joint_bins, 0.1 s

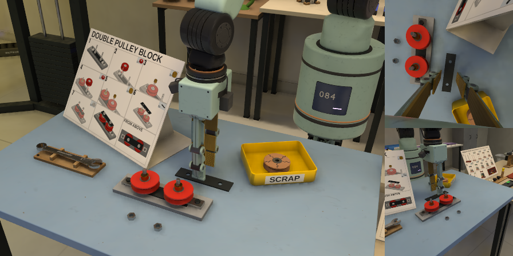R joints 17 46 100 0 34 -106, 792 -230 51, 0 0 -100, -100 2 0, 52. Torso joints 152. Camera 1529 75 635, -78 -36 -52, -42 91 0

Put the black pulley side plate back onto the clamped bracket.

128 130 128 128 126 128 75 128
